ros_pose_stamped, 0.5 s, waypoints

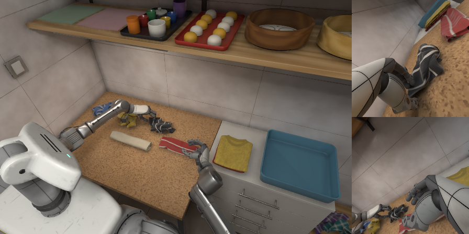R 564 -123 991, 26 92 -30, 96 -27 0, 35, tips 14 25 134, 26 76 135, 7 76 135, -11 43 71. L 805 242 824, 33 -14 -93, -47 83 -29, 30, tips 15 -27 134, 25 -73 135, 7 -74 135, -11 -43 71. Base. Camera -23 -374 1806, 64 33 -69, 41 -91 -5
right_pose: {position: {x: 0.5641, y: -0.1230, z: 0.9906}, orientation: {x: -0.643, y: -0.486, z: -0.471, w: 0.358}}
right_gripper: {position: 0.0351}
right_thumb: {thumb_x: 0.0144, thumb_y: 0.0250, thumb_z: 0.1342}
right_index: {index_x: 0.0259, index_y: 0.0762, index_z: 0.1352}
right_middle: {middle_x: 0.0066, middle_y: 0.0765, middle_z: 0.1351}
right_ring: {ring_x: -0.0107, ring_y: 0.0435, ring_z: 0.0710}
left_pose: {position: {x: 0.8055, y: 0.2422, z: 0.8238}, orientation: {x: -0.267, y: 0.946, z: -0.115, w: 0.142}}
left_gripper: {position: 0.0302}
left_thumb: {thumb_x: 0.0147, thumb_y: -0.0272, thumb_z: 0.1342}
left_index: {index_x: 0.0254, index_y: -0.0733, index_z: 0.1354}
left_middle: {middle_x: 0.0068, middle_y: -0.0739, middle_z: 0.1353}
left_ring: {ring_x: -0.0105, ring_y: -0.0435, ring_z: 0.0711}
base: {forward: 0.0000, left: 0.0000, turn_left: 0.000}

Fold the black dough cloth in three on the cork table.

right_pose: {position: {x: 0.5640, y: -0.1229, z: 0.9906}, orientation: {x: -0.643, y: -0.486, z: -0.471, w: 0.358}}
right_gripper: {position: 0.0350}
right_thumb: {thumb_x: 0.0142, thumb_y: 0.0252, thumb_z: 0.1342}
right_index: {index_x: 0.0260, index_y: 0.0763, index_z: 0.1353}
right_ring: {ring_x: -0.0108, ring_y: 0.0435, ring_z: 0.0704}
left_pose: {position: {x: 0.8079, y: 0.2374, z: 0.8210}, orientation: {x: -0.268, y: 0.945, z: -0.119, w: 0.145}}
left_gripper: {position: 0.0197}
left_thumb: {thumb_x: 0.0158, thumb_y: -0.0324, thumb_z: 0.1341}
left_index: {index_x: 0.0254, index_y: -0.0683, index_z: 0.1354}
left_middle: {middle_x: 0.0068, middle_y: -0.0689, middle_z: 0.1353}
left_ring: {ring_x: -0.0106, ring_y: -0.0433, ring_z: 0.0709}
base: {forward: 0.0001, left: 0.0000, turn_left: 0.000}
